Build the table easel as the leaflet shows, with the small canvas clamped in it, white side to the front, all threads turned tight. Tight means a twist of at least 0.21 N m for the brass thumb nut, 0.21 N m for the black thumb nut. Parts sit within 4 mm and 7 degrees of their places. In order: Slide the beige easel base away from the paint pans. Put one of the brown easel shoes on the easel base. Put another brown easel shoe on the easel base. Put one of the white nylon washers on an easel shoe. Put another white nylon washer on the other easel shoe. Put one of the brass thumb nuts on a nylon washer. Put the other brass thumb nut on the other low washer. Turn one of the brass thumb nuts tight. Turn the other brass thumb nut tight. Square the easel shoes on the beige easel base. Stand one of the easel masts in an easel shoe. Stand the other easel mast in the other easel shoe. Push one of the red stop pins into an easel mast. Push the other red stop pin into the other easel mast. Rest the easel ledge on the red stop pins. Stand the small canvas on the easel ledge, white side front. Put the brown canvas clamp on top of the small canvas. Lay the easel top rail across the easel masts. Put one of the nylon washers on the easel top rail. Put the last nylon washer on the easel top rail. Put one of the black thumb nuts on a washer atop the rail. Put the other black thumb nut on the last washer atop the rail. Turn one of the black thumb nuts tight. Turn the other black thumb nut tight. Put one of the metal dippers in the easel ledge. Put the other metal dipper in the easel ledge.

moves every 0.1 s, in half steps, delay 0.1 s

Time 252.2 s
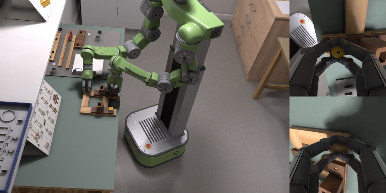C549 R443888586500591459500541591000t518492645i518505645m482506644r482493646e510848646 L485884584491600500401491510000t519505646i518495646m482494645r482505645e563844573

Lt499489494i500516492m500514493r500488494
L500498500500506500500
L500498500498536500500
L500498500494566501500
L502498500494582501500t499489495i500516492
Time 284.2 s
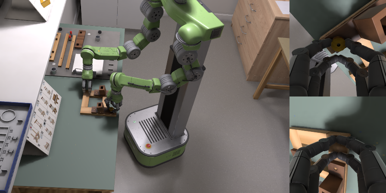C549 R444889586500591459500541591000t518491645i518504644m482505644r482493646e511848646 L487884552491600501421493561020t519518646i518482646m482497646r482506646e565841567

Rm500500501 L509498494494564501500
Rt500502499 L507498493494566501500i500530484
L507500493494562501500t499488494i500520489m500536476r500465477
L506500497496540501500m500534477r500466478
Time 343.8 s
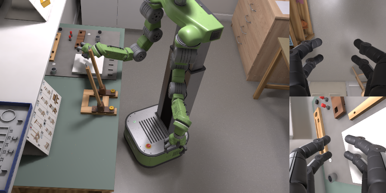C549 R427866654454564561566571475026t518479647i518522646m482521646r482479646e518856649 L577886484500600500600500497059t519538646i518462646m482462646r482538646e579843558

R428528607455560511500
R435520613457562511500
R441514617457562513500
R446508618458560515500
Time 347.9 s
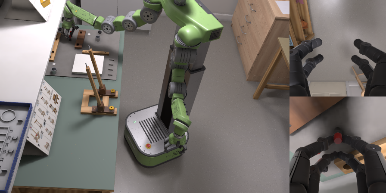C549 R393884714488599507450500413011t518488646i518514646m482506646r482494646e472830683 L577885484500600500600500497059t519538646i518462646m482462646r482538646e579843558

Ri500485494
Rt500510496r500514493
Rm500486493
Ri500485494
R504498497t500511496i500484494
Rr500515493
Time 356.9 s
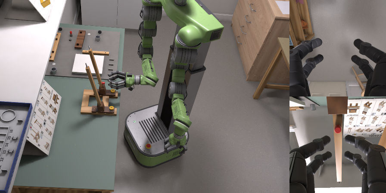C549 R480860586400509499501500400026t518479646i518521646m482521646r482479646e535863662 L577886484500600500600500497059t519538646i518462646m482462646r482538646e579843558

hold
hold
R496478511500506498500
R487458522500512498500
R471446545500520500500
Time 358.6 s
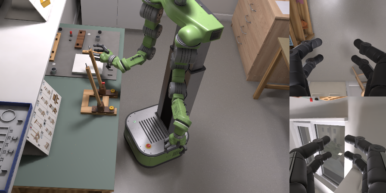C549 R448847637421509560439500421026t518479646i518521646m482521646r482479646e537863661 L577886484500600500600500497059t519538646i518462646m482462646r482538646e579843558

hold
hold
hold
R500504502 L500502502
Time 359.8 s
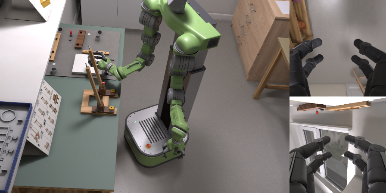C549 R446864639424509564436500423026t518479646i518521646m482521646r482479646e537877660 L577900484500600500600500497059t519538646i518462646m482462646r482538646e579857558

R502500502
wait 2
R488484516490502498500
R471468533477504496500
R448464555463508494500
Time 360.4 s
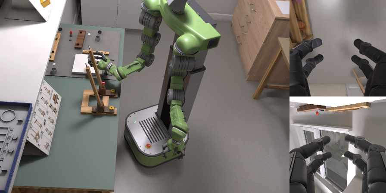C549 R445863640424511564436499424026t518479646i518521646m482521646r482479646e536877660 L577900484500600500600500497059t519538646i518462646m482462646r482538646e579858558

R431470574454512493500
R421476587452516493500
R420484594452518493500
R422490595452518491500
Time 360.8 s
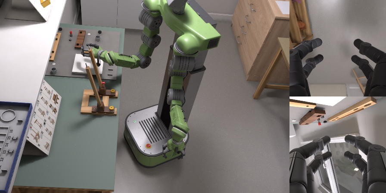C549 R432858654430534563429480433026t518479646i518521646m482521646r482479646e529876653 L577900484500600500600500497059t519538646i518462646m482462646r482538646e579858558

R424492597452520491500
R427496601454524491500
R431500604454526489500
R436502607454530489500
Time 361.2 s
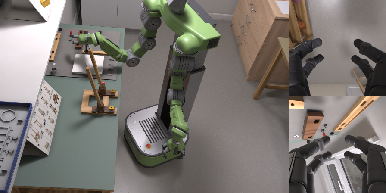C549 R416857673443558558418466454026t518479646i518521646m482521646r482479646e509871652 L577900484500600500600500497059t519538646i518462646m482462646r482538646e579858558

R440506611453534487500
R449510613453538483500
R458514616452540481500
R466520617454544481500
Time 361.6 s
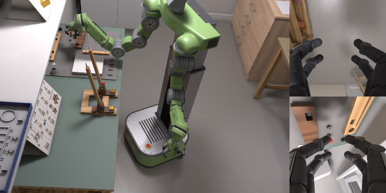C549 R403859696463581546407464487026t518479646i518521646m482521646r482479646e486858663 L577900484500600500600500497059t519538646i518462646m482462646r482538646e579858558

R475526613456548479500
R486534605459552474500
R495542594463550473500
R500544567472540478500
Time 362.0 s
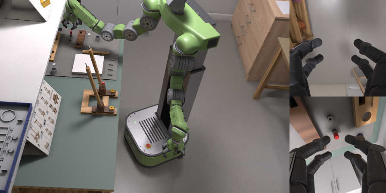C549 R398866719490596526406483529026t518479646i518521646m482521646r482479646e470839681 L577900484500600500600500497059t519538646i518462646m482462646r482538646e579858558

R504540540483528484500
R504524515493514493500
R504508501
hold
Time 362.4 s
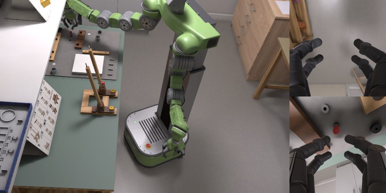C549 R398874729507599512413500549026t518479646i518521646m482521646r482479646e464825691 L577900484500600500600500497059t519538646i518462646m482462646r482538646e579858558

R502500498500500500500
R502500500
hold
hold
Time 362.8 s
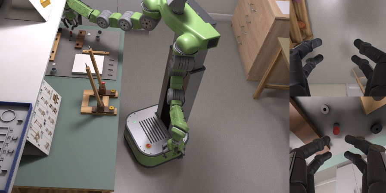C549 R398874729507599512413500550026t518479646i518521646m482521646r482479646e464825691 L577900484500600500600500497059t519538646i518462646m482462646r482538646e579858558

hold
R504496497
R505494495
hold
hold
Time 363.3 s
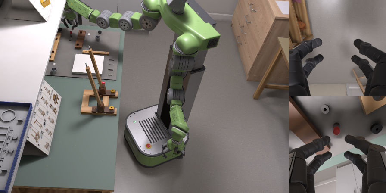C549 R398874728507599512413500550026t518479646i518521646m482521646r482479646e464825690 L577900484500600500600500497059t519538646i518462646m482462646r482538646e579858558

hold
R504520499
R504542499
R506548499
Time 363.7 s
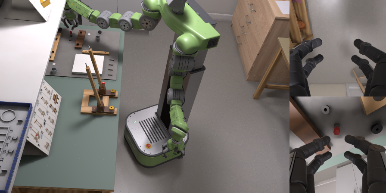C549 R399875728507599512413500550026t518479646i518521646m482521646r482479646e464826690 L577900484500600500600500497059t519538646i518462646m482462646r482538646e579858558

R502538500
R502522500
R502506500
hold
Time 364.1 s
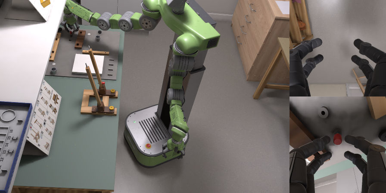C549 R399884728507599512413500550026t518479646i518521646m482521646r482479646e465829690 L577900484500600500600500497059t519538646i518462646m482462646r482538646e579858558

hold
hold
Rt500503500i500496500m500496500r500504500
hold
Rt500503500i500495500
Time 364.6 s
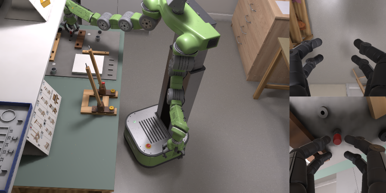C549 R399884728507599512413500550023t518480646i518520646m482520646r482480646e465829690 L577900484500600500600500497059t519538646i518462646m482462646r482538646e579858558

Rt500503500i500495500m500496500r500504500
Rt500503500i500495500m500496500r500504500
Rt500503500i500495500r500504500
Rt500503500i500495500m500496500r500504500
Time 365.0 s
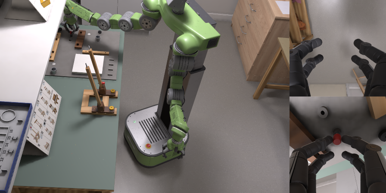C549 R399884728507599512413500550015t518484646i518514647m482515646r482485646e465829690 L577900484500600500600500497059t519538646i518462646m482462646r482538646e579858558

Rt500498501i500501500m500496501r500504501
Rm500496500r500504500
Ri500501499m500496500r500505500
Rm500495500r500506500
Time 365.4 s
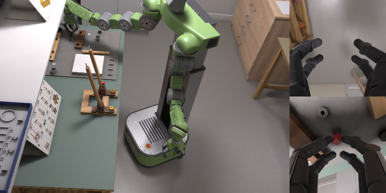C549 R399884728507599512413500550016t518483647i518515647m482511647r482489647e465829690 L577900484500600500600500497059t519538646i518462646m482462646r482538646e579858558

Rm500495500
Rm500495500r500504500
Rt500505499i500496499m500496498r500504498
Rt500509497i500489497m500490495r500511495
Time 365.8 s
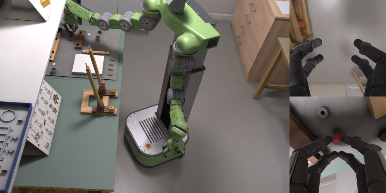C549 R399884728507599512413500550016t518482647i518515646m482507647r482493647e465829690 L577900484500600500600500497059t519538646i518462646m482462646r482538646e579858558

Rt500505500i500496501m500497500r500503500
Rt500502499i500497499m500495498r500505498
Rt500506497i500491496m500489495r500511495
Rt500511495i500484492m500483491r500517491
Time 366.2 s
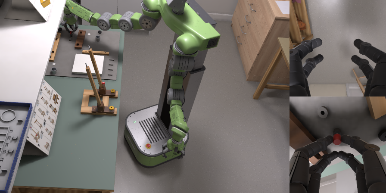C549 R399884728507599512413500550013t518485647i518513647m482507647r482494647e465829690 L577900484500600500600500497059t519538646i518462646m482462646r482538646e579858558

Rm500483491r500517491
Rm500483491r500517491
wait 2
R504476497
R501458494502500502500
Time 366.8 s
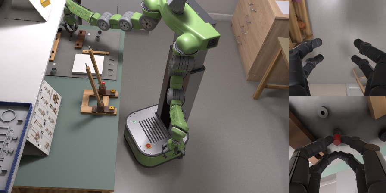C549 R399884728507599512413500550011t518486646i518512646m482506646r482495647e465829690 L577900484500600500600500497059t519538646i518462646m482462646r482538646e579858558

R497460466515496504500
R495474432529490506500
R502484396540486510500
R514486372545484515500
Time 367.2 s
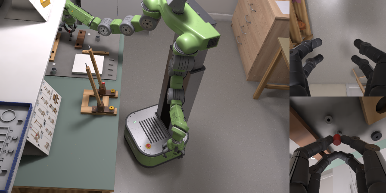C549 R398876720502597526411490545011t518486646i518512646m482506646r482495647e466835683 L577900484500600500600500497059t519538646i518462646m482462646r482538646e579858558

R531484365541480518500
R547478371535478519500
R556474380529476518500
R560476381523474517500
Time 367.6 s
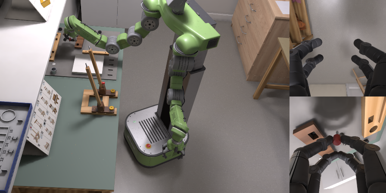C549 R404872693483585550409467526011t518486646i518512646m482506646r482495647e479855662 L577900484500600500600500497059t519538646i518462646m482462646r482538646e579858558

R563478383520470513500
R563484383520468511500
R565492383519466507500
R567500384519464505500
